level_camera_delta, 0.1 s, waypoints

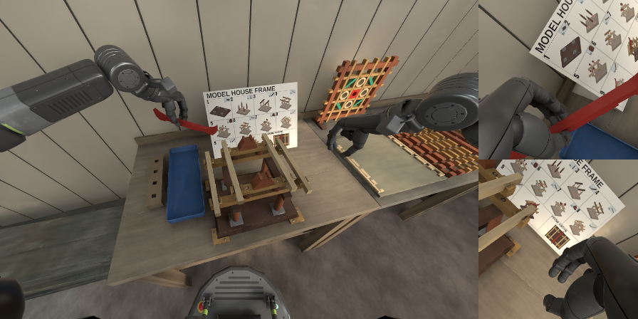R 289 329 328, 0 100 0, -43 0 90, 23, tips 15 28 125, 24 66 126, 6 66 126, -10 40 66, -21 39 59. L -206 325 464, -1 100 0, -35 0 -94, 9, tips 15 -34 125, 25 -57 126, 7 -58 125, -10 -43 56, -22 -42 51. Base. Head 0 45. Camera 1352, 0 75 66, 100 0 0

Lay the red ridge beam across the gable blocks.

R500500500500500500501t499500500m500500500r500500499l500500500 L553470475500529500491t501484495i498509497m499507497r500500500l501502501 B500500500 E500499
